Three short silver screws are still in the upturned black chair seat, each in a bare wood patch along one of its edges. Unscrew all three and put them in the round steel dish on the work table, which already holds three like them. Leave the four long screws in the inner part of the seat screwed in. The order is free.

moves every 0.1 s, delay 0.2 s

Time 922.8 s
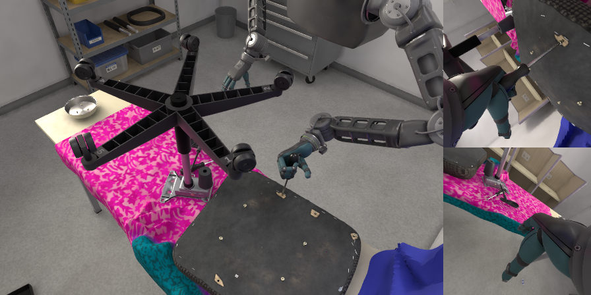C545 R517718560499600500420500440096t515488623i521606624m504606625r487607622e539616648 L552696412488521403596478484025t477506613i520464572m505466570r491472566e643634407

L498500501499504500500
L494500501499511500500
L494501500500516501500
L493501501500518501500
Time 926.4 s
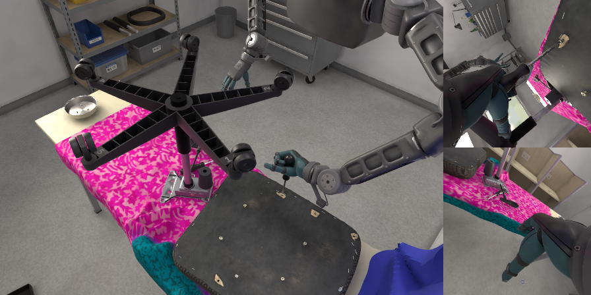C545 R517718560499600500420499440096t515488623i521606624m504606625r487607622e539616648 L537696431403520516480478404025t477506613i520464572m505466570r491472566e633607393

L500501492500482500500
L502501491501481501500
L502501492500481501500
L503501491500480501500
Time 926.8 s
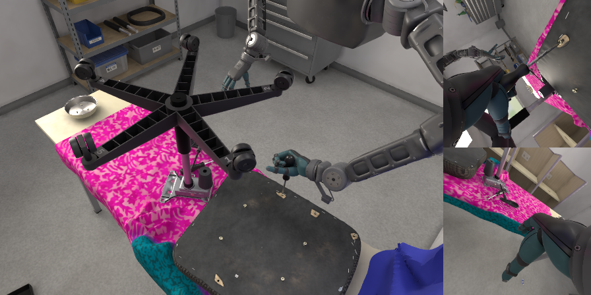C545 R517718560499600500420500440096t515488623i521606624m504606625r487607622e539616648 L537696428402521497498478402025t477506613i520464572m505466570r491472566e638608394

L504501492500480501500
L505501493500480501500
L504501493500480500500
L504501493500480500500
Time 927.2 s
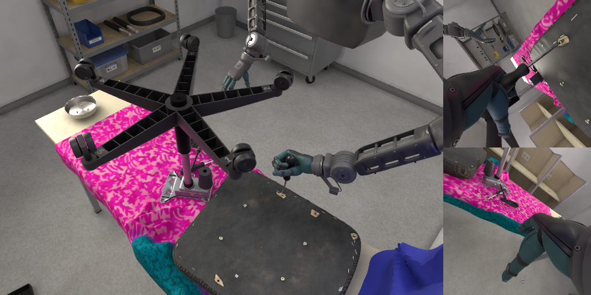C545 R517718560499600500420500440096t515488623i521606624m504606625r487607622e539616648 L538696423407520470526478406025t477506613i520464572m505466570r491472566e646611397

L506501493500480501500
L506501493500480501500
L507501493500480501500
L507501494500480501500
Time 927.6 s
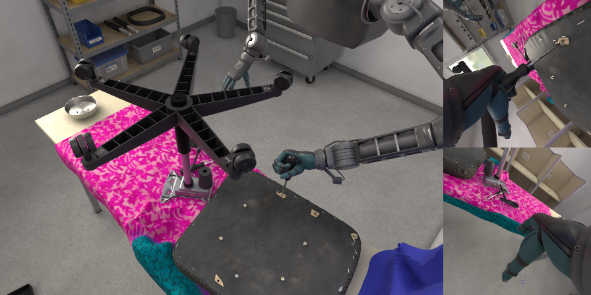C545 R517718560499600500420499440096t515488623i521606624m504606625r487607622e539616648 L540696419419521445551479417025t477506613i520464572m505466570r491472566e651615400

L505501497499484500500
L503501499499491500500
hold
hold
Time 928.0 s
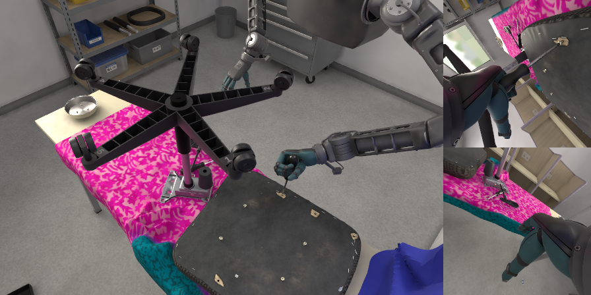C545 R517718560499600500420500440096t515488623i521606624m504606625r487607622e539616648 L543696416434521427569478431025t477506613i520464572m505466570r491472566e651618402

hold
L501501499500495501500
L504501497500488501500
L505501497500483500500
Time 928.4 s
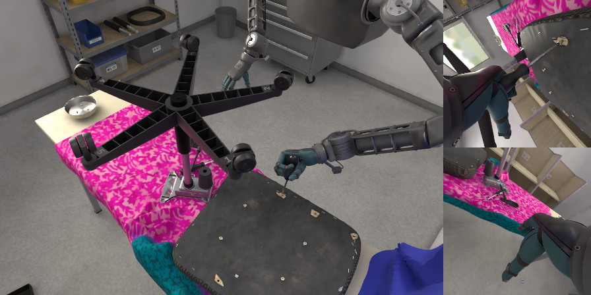C545 R517718560499600500420499440096t515488623i521606624m504606625r487607622e539616648 L544696416436521426571478433025t477506613i520464572m505466570r491472566e651619402

L506501498499481500500
L508500497499480501500
L509500498499480501500
L507501499499484501500
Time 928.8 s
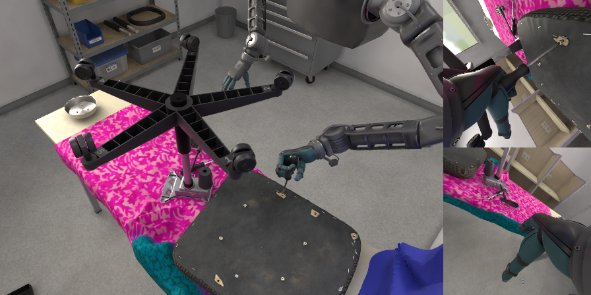C545 R517718560499600500420499440096t515488623i521606624m504606625r487607622e539616648 L547696414455521413584478451025t477506613i520464572m505466570r491472566e649623403

hold
L501501499500497500500
hold
hold
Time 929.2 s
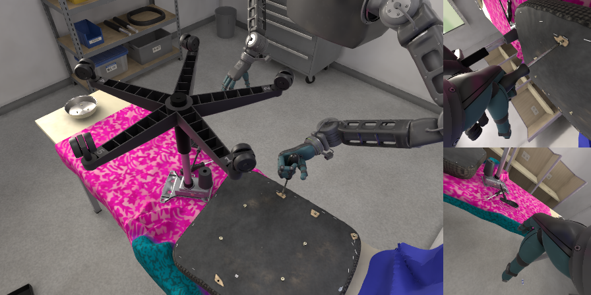C545 R517718560499600500420499440096t515488623i521606624m504606625r487607622e539616648 L550696413470521407592479466025t477506613i520464572m505466570r491472566e647628405

L502501500499496501500
L504500499499490501500
L505500500499485500500
L506501500499483500500
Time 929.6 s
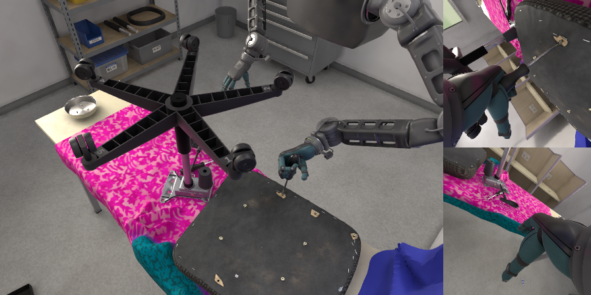C545 R517718560499600500420499440096t515488623i521606624m504606625r487607622e539616648 L550696412474521406593479470025t477506613i520464572m505466570r491472566e646629405

L506501500499484500500
L508500501499484501500
L506500501499487501500
L502500501499493500500
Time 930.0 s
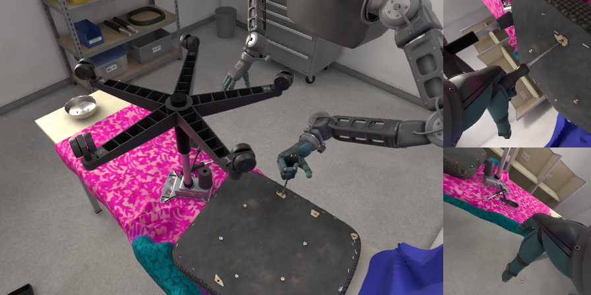C545 R517718560499600500420499440096t515488623i521606624m504606625r487607622e539616648 L554696412496521402597478491025t477506613i520464572m505466570r491472566e643635407

hold
hold
hold
L501501499500496500500
L503501500500490500500
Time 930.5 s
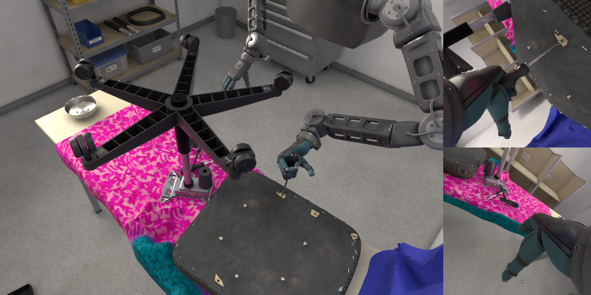C545 R517718560499600500420499440096t515488623i521606624m504606625r487607622e539616648 L555696412504521402598478500025t477506613i520464572m505466570r491472566e641638409

L506500502499485500500
L507500503499483500500
L508501502500483501500
L507501502500484501500
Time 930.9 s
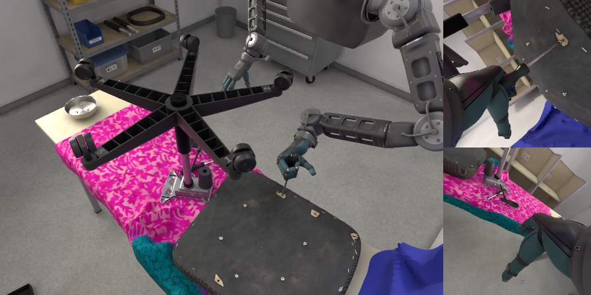C545 R517718560499600500420500440096t515488623i521606624m504606625r487607622e539616648 L557696412513521403597478508025t477506613i520464572m505466570r491472566e639642411

L505500503499488500500
L501500502499494499500
hold
hold
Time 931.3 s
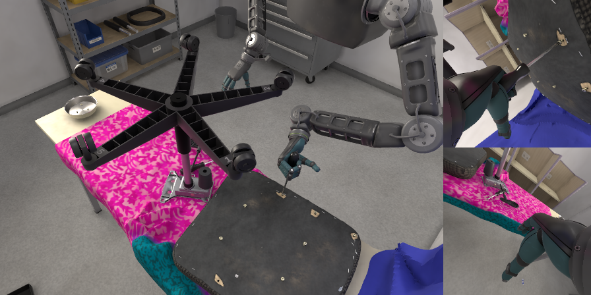C545 R517718560499600500420500440096t515488623i521606624m504606625r487607622e539616648 L561696413536522409592479532025t477506613i520464572m505466570r491472566e635648416

hold
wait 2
L499500499
hold
L499500499
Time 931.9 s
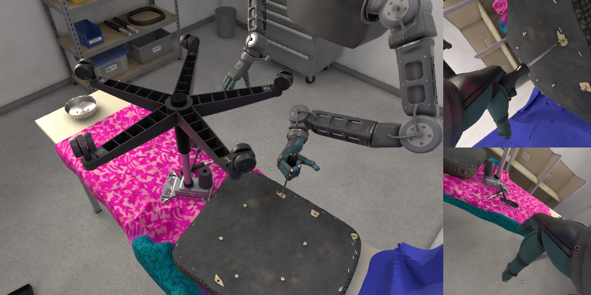C545 R517718560499600500420499440096t515488623i521606624m504606625r487607622e539616648 L561696413538521410592478533025t477506613i520464572m505466570r491472566e634648416

L498500499
L498500498
hold
L499500498
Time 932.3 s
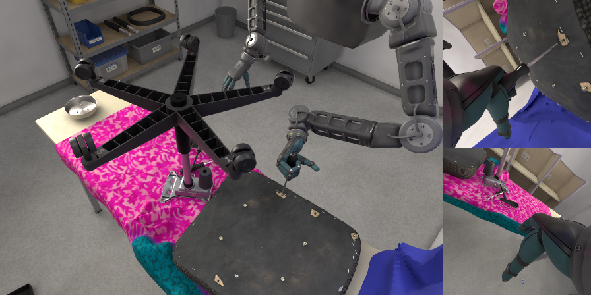C545 R517718560499600500420500440096t515488623i521606624m504606625r487607622e539616648 L560696413538521410592478533025t477506613i520464572m505466570r491472566e634648416

hold
L499500499
hold
hold
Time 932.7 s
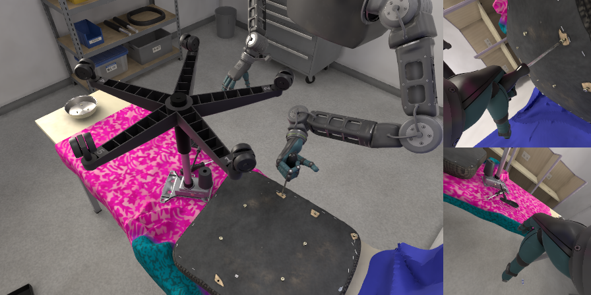C545 R517718560499600500420500440096t515488623i521606624m504606625r487607622e539616648 L560696412537521410592478533025t477506613i520464572m505466570r491472566e634648416

hold
L500499500
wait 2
L499499499
L500499499500499501500
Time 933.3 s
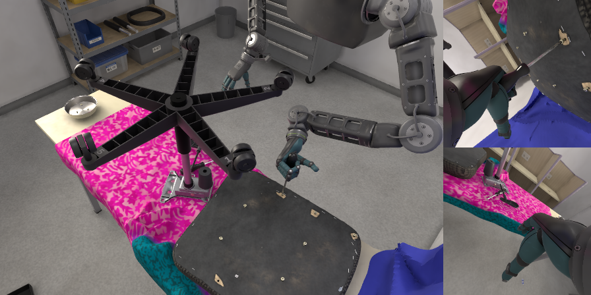C545 R517718560499600500420500440096t515488623i521606624m504606625r487607622e539616648 L560696412538521410592478533025t477506613i520464572m505466570r491472566e634648416

hold
hold
hold
L500499500
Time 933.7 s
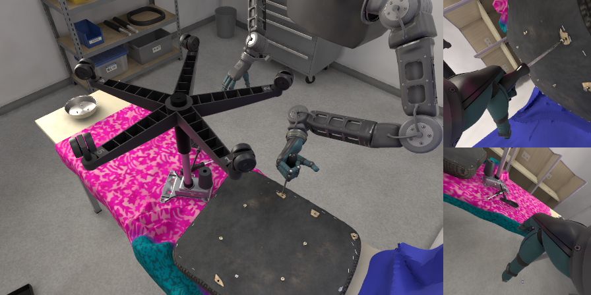C545 R517718560499600500420500440096t515488623i521606624m504606625r487607622e539616648 L560695412538521410592478534025t477506613i520464572m505466570r491472566e634648416

hold
L500499500
hold
hold
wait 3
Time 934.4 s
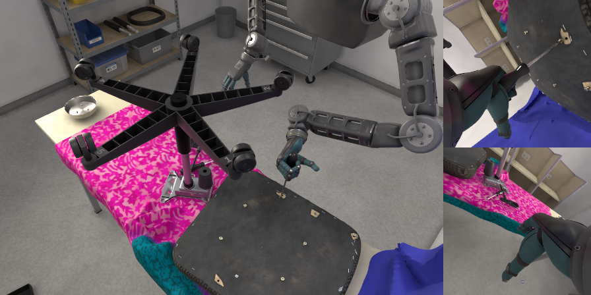C545 R517718560499600500420500440096t515488623i521606624m504606625r487607622e539616648 L560695412538521410592479534025t477506613i520464572m505466570r491472566e634648416

L505493496500502500500
L511488490500504500500
L519489483499506499500
L524494477500508499500
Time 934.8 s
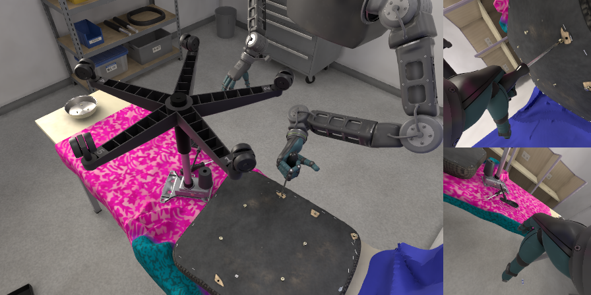C545 R517718560499600500420500440096t515488623i521606624m504606625r487607622e539616648 L560695412538521410592479534025t477506613i520464572m505466570r491472566e635647415

L529497475500510500500
L530498475500510500500
L530501475500510500500
L527502476500510500500
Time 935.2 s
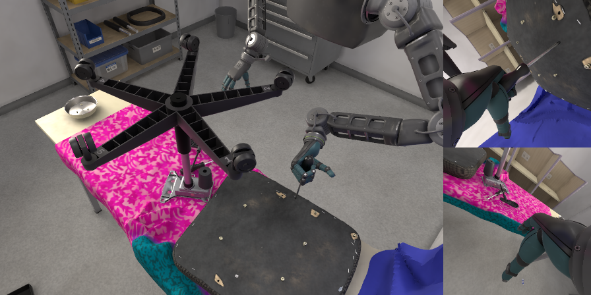C545 R517718560499600500420499440096t515488623i521606624m504606625r487607622e539616648 L570691403527520406595478522025t477506613i520464572m505466570r491472566e647634409

L522505480500509500500
L515507485501506500500
L507505492
L502501497
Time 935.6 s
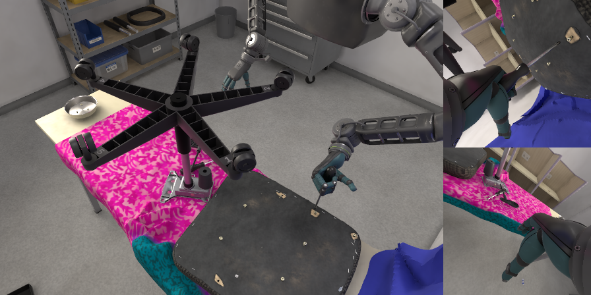C545 R517718560499600500420500440096t515488623i521606624m504606625r487607622e539616648 L581692393512520403597478508025t477506613i520464572m505466570r491472566e659619405

hold
hold
L498501503
L497502505
L497502505
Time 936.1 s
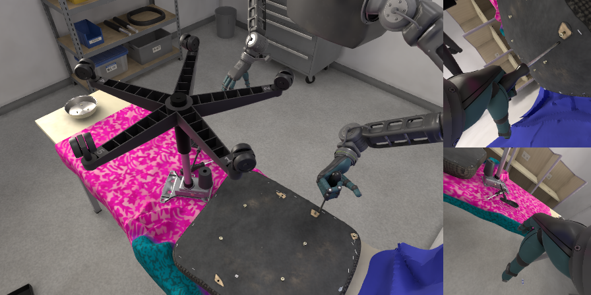C545 R517718560499600500420500440096t515488623i521606624m504606625r487607622e539616648 L582693391510520403597478506025t477506613i520464572m505466570r491472566e660616405

L499502503
L500502502
L500501501
hold
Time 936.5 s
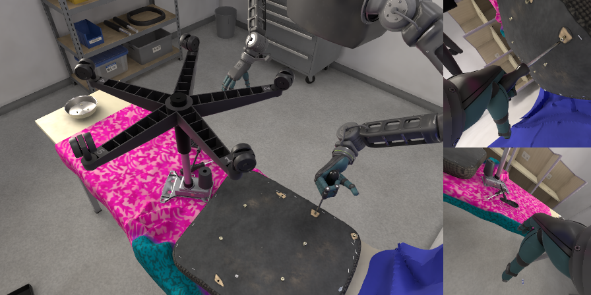C545 R517718560499600500420500440096t515488623i521606624m504606625r487607622e539616648 L581694393510521403597478506025t477506613i520464572m505466570r491472566e659618406

hold
L500500501
L499501503
hold
hold
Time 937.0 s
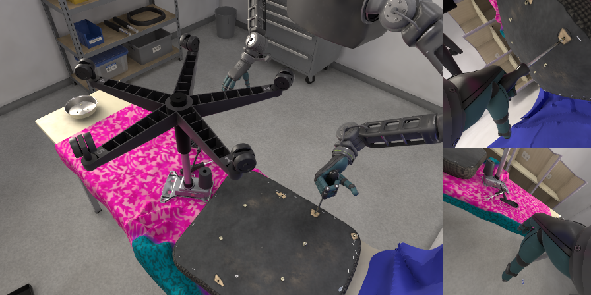C545 R517718560499600500420500440096t515488623i521606624m504606625r487607622e539616648 L581694394510520403597478506025t477506613i520464572m505466570r491472566e659619406

hold
L500500500
L499500501
hold
hold
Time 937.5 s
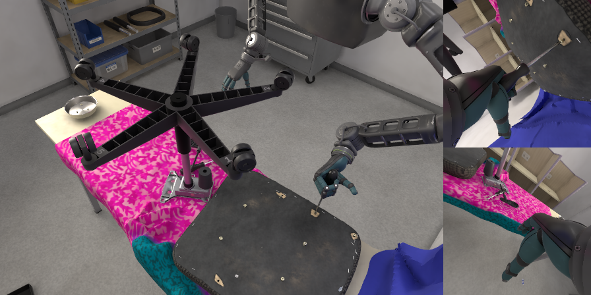C545 R517718560499600500420500440096t515488623i521606624m504606625r487607622e539616648 L581695394510521403597478506025t477506613i520464572m505466570r491472566e659619406

hold
L500500500500501500500
L500501500
L500502500
L500503500
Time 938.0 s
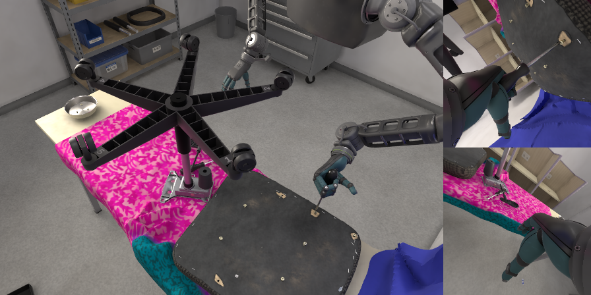C545 R517718560499600500420500440096t515488623i521606624m504606625r487607622e539616648 L581695394510520403597478505025t477506613i520464572m505466570r491472566e659619406

hold
L500502500
hold
L500501501
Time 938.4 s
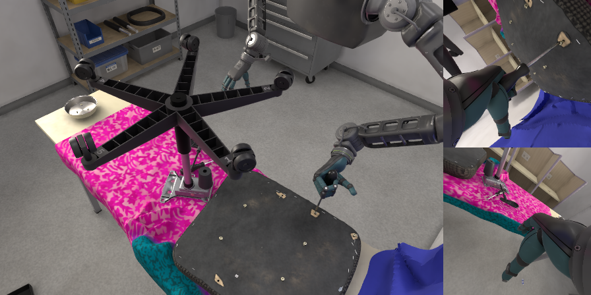C545 R517718560499600500420499440096t515488623i521606624m504606625r487607622e539616648 L581695394510521403598478505025t477506613i520464572m505466570r491472566e659620406

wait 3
L501499500
hold
L500499498
L499499496
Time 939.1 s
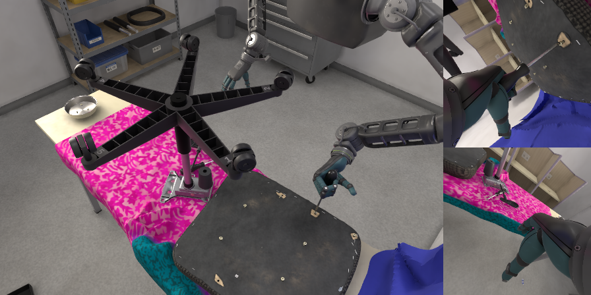C545 R517718560499600500420499440096t515488623i521606624m504606625r487607622e539616648 L581695395510521403597478505025t477506613i520464572m505466570r491472566e659620406

hold
hold
hold
L500500499
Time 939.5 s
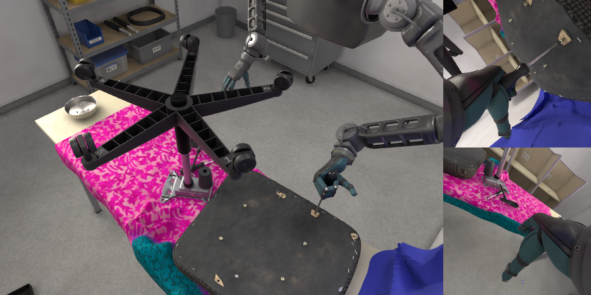C545 R517718560499600500420499440096t515488623i521606624m504606625r487607622e539616648 L581695393510520403597478505025t477506613i520464572m505466570r491472566e659619406

hold
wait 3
L500500499
L500501499
hold
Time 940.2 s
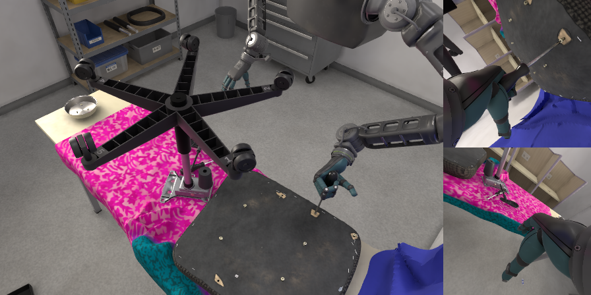C545 R517718560499600500420500440096t515488623i521606624m504606625r487607622e539616648 L581695393510520403597478505025t477506613i520464572m505466570r491472566e659619406

L500501501
L500501501
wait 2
L499501500500503500500
L496501499500509500500
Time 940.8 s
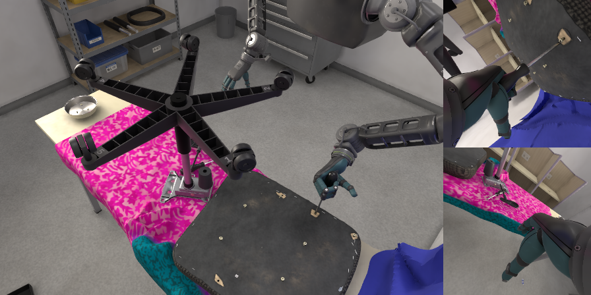C545 R517718560499600500420500440096t515488623i521606624m504606625r487607622e539616648 L581695393510521403597478505025t477506613i520464572m505466570r491472566e659619406

L494500500499513500500
L494500500499514500500
L493501499500515500500
L494501499500515500500
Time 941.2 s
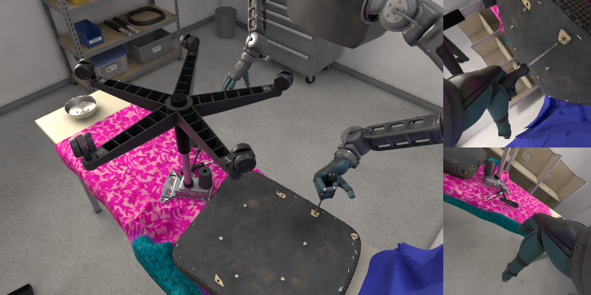C545 R517718560499600500420499440096t515488623i521606624m504606625r487607622e539616648 L578695393496520402597478492025t477506613i520464572m505466570r491472566e660616405

L494501500500515500500
L493501500500515500500
L495500501499511500500
L497500501499506500500
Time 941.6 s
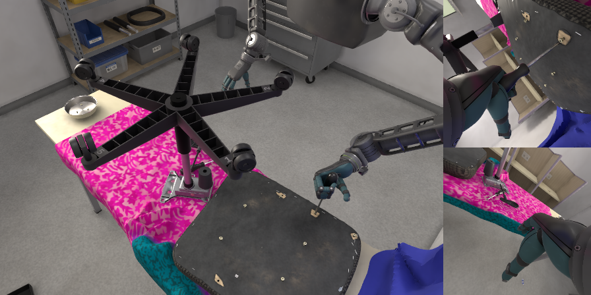C545 R517718560499600500420500440096t515488623i521606624m504606625r487607622e539616648 L575696393475521405593478471025t477506613i520464572m505466570r491472566e662611405

hold
hold
hold
L503501499500496501500
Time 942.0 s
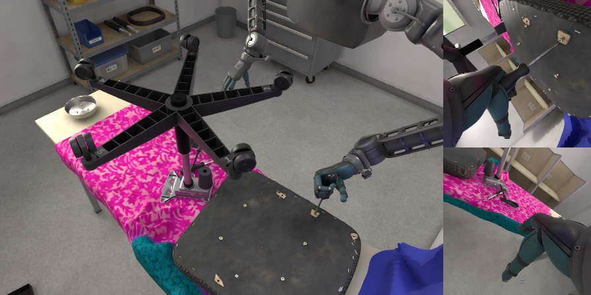C545 R517718560499600500420500440096t515488623i521606624m504606625r487607622e539616648 L573695394468521408590478463025t477506613i520464572m505466570r491472566e663608405

L506500499500490501500
L506500501499486500500
L506500501499485500500
L506500501499485500500
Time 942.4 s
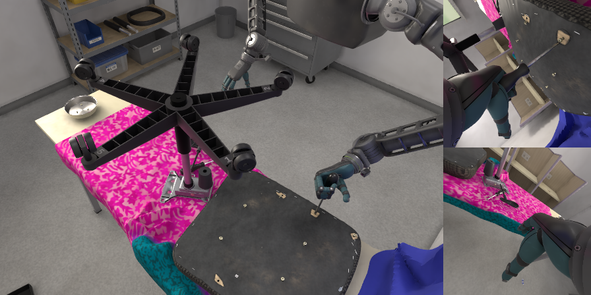C545 R517718560499600500420499440096t515488623i521606624m504606625r487607622e539616648 L575695393473521406593479469025t477506613i520464572m505466570r491472566e663609405

L508500502499484500500
L508501502500484500500
L506501502500485500500
L503500502499493500500
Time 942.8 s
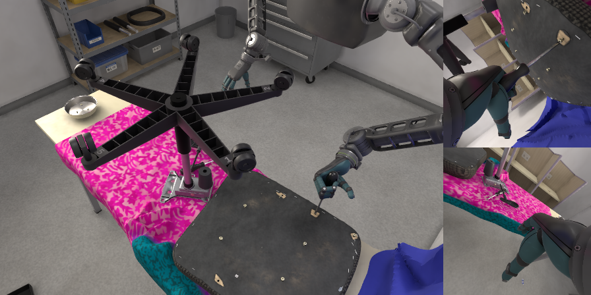C545 R517718560499600500420500440096t515488623i521606624m504606625r487607622e539616648 L579695393498521402597478493025t477506613i520464572m505466570r491472566e661615405

L497500501499506500500
L497501499500507500500
L503500499500495500500
L506500501500485500500
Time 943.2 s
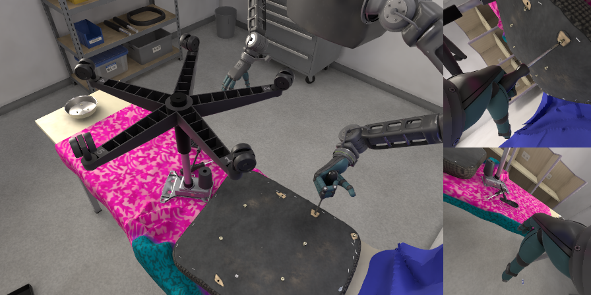C545 R517718560499600500420500440096t515488623i521606624m504606625r487607622e539616648 L580695394501520402598478497025t477506613i520464572m505466570r491472566e660618406

L508501503500481500500
L506501502500489500500
L500500502499504500500
L495500500499515500500
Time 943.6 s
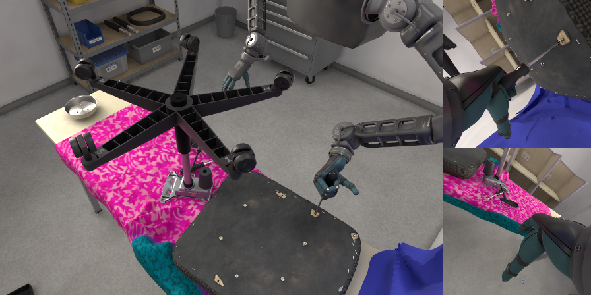C545 R517718560499600500420499440096t515488623i521606624m504606625r487607622e539616648 L583695394521521404596478516025t477506613i520464572m505466570r491472566e658622407

L491501498500520500500
L493500499500512500500
L500500501500496500500
L505501502500484500500
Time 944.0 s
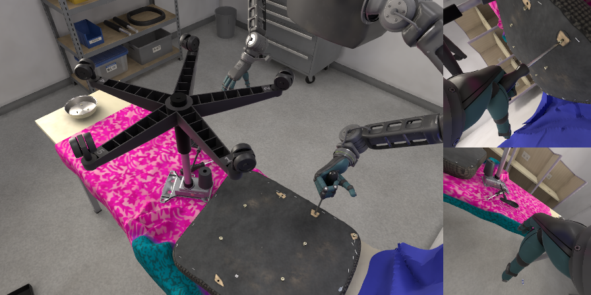C545 R517718560499600500420499440096t515488623i521606624m504606625r487607622e539616648 L580695394501520402598478497025t477506613i520464572m505466570r491472566e660618406

L507500502500481500500
L505500500
L499501498500504500500
L495501497500515500500
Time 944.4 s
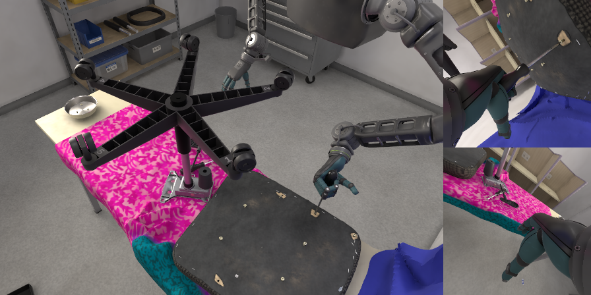C545 R517718560499600500420499440096t515488623i521606624m504606625r487607622e539616648 L583695394520521404596478516025t477506613i520464572m505466570r491472566e658622407

L493500498500519500500
L496500500
L502500502499496500500
L504500503499489500500
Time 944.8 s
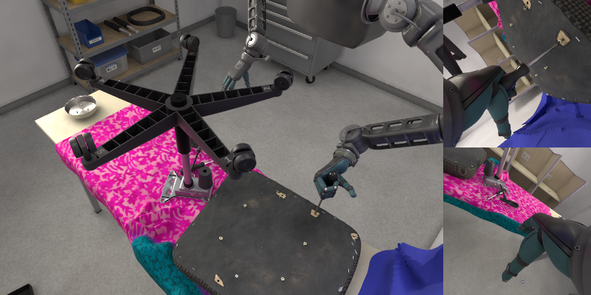C545 R517718560499600500420500440096t515488623i521606624m504606625r487607622e539616648 L580695393501521402598478497025t477506613i520464572m505466570r491472566e660618406

L502501502500493500500
hold
L501500499
hold
